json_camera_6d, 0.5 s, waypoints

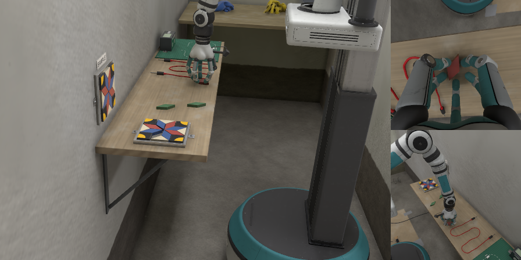R 23 -218 1853, -4 90 44, -92 14 -37, 42, tips 0 -29 147, 28 -9 146, 17 23 147, -17 23 146, -28 -9 146. Base. Camera 645, 4 -90 -44
{"arm": {"position": [0.023, -0.218, 1.853], "rotation": [0.395, 0.421, -0.817, -0.918, 0.142, -0.370], "gripper": 0.042, "thumb": [0.000, -0.029, 0.147], "index": [0.028, -0.009, 0.146], "middle": [0.017, 0.023, 0.147], "ring": [-0.017, 0.023, 0.146], "little": [-0.028, -0.009, 0.146]}, "base": [0.000, 0.000, 0.000]}

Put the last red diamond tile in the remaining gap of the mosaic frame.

{"arm": {"position": [0.023, -0.210, 1.858], "rotation": [0.394, 0.422, -0.816, -0.918, 0.141, -0.371], "gripper": 0.042, "thumb": [0.000, -0.029, 0.147], "index": [0.027, -0.008, 0.147], "middle": [0.017, 0.023, 0.147], "ring": [-0.017, 0.023, 0.146], "little": [-0.028, -0.009, 0.146]}, "base": [0.000, 0.000, 0.000]}
